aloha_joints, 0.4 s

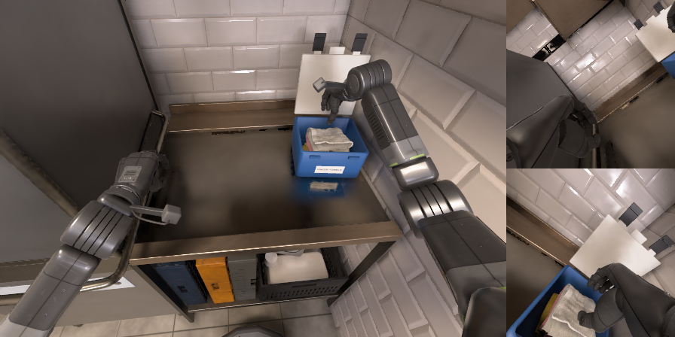R joints 58 28 -25 72 28 -74 16, 674 -312 1085, 17 -2 -98, 98 -7 17, 48, tips 15 15 124, 21 78 126, 4 78 125, -12 79 122, -27 81 109. L joints 15 35 -25 137 -3 -68 41, 463 178 1077, 61 -5 -79, -79 6 -61, 18, tips 15 -30 124, 21 -64 125, 4 -63 125, -13 -64 122, -27 -66 109. Torso joints 381. Base. Head -6 46. Camera 73 -8 1475, 69 -7 -72, -10 -100 0
[0.261, 0.617, -0.433, 2.391, -0.045, -1.189, 0.724, 0.19, 0.015, -0.030, 0.124, 0.021, -0.064, 0.125, 0.004, -0.063, 0.125, -0.013, -0.064, 0.122, -0.027, -0.066, 0.109, 1.017, 0.485, -0.433, 1.260, 0.487, -1.300, 0.281, 0.50, 0.015, 0.015, 0.124, 0.021, 0.078, 0.126, 0.004, 0.078, 0.125, -0.012, 0.079, 0.122, -0.027, 0.081, 0.109, 0.381, 0.000, 0.000, 0.000, -0.098, 0.798]

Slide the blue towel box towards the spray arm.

[0.261, 0.616, -0.434, 2.391, -0.046, -1.189, 0.724, 0.19, 0.015, -0.029, 0.124, 0.021, -0.063, 0.126, 0.004, -0.063, 0.125, -0.013, -0.064, 0.122, -0.027, -0.066, 0.109, 1.015, 0.488, -0.431, 1.283, 0.493, -1.318, 0.283, 0.50, 0.015, 0.015, 0.124, 0.021, 0.078, 0.125, 0.004, 0.078, 0.125, -0.012, 0.079, 0.122, -0.027, 0.081, 0.109, 0.381, 0.000, 0.000, 0.000, -0.097, 0.799]
